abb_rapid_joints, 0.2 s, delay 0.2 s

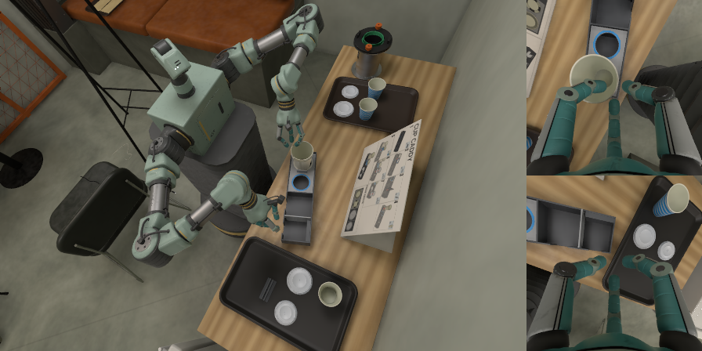R joints 108 58 -91 124 -129 105 -57, 485 -267 211, 41 0 -91, 0 -100 0, 28, tips 0 -22 147, 19 11 146, -19 11 146. L joints 113 40 -102 134 -110 70 -45, 399 66 181, 23 -37 -90, -56 -81 19, 27, tips 0 22 147, 19 -11 146, -19 -11 146. Torso joints 297. Base. Camera 706 -468 1130, -32 33 -89, 88 45 -15
T_ROB_R: MoveAbsJ [108.0,57.7,-90.8,124.1,-129.4,104.9,-56.5], vmax, fine, tool0;
T_ROB_R: g_MoveTo 27.9;
T_ROB_R: Set_thumb [0.0,-21.8,146.6];
T_ROB_R: Set_index [19.2,11.0,146.4];
T_ROB_R: Set_middle [-19.1,10.9,146.5];
T_ROB_L: MoveAbsJ [113.2,40.4,-101.7,134.4,-110.1,69.6,-45.1], vmax, fine, tool0;
T_ROB_L: g_MoveTo 27.3;
T_ROB_L: Set_thumb [0.0,21.7,146.6];
T_ROB_L: Set_index [18.7,-10.8,146.5];
T_ROB_L: Set_middle [-18.7,-10.9,146.5];
Set_torso [297.0];
Set_base [0.0,0.0,0.0];

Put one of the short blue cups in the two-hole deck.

T_ROB_R: g_MoveTo 28.1;
T_ROB_R: Set_thumb [0.0,-21.5,146.6];
T_ROB_R: Set_index [19.3,11.0,146.4];
T_ROB_R: Set_middle [-19.2,10.9,146.4];
T_ROB_L: MoveAbsJ [117.6,45.3,-105.8,127.9,-105.5,74.8,-66.5], vmax, fine, tool0;
T_ROB_L: g_MoveTo 30.1;
T_ROB_L: Set_thumb [0.0,22.7,146.6];
T_ROB_L: Set_index [19.6,-11.2,146.5];
T_ROB_L: Set_middle [-19.9,-11.7,146.5];
Set_base [0.0,-0.2,0.0];
